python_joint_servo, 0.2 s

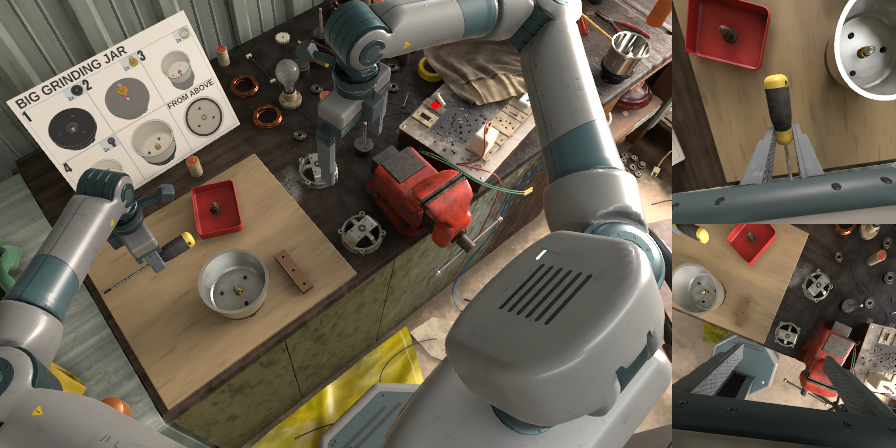R joints 97 44 -77 120 -77 102 -112, 502 -202 320, 0 0 -100, 17 -99 0, 128. L joints 86 28 -98 80 -92 80 -43, 693 166 99, 0 0 -100, -99 10 0, 26. Torso joints 698. Base. Camera 109 201 1080, 35 -33 -88, -68 -73 0
right.servo_j([1.693, 0.771, -1.350, 2.094, -1.340, 1.787, -1.952])
right.gripper.move(0.128)
left.servo_j([1.503, 0.486, -1.711, 1.402, -1.602, 1.390, -0.751])
left.gripper.move(0.026)
torso.move(0.698)
base.move(0.000, 0.000, 0.000)

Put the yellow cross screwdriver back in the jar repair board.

left.servo_j([1.466, 0.477, -1.722, 1.380, -1.626, 1.357, -0.759])
left.gripper.move(0.000)
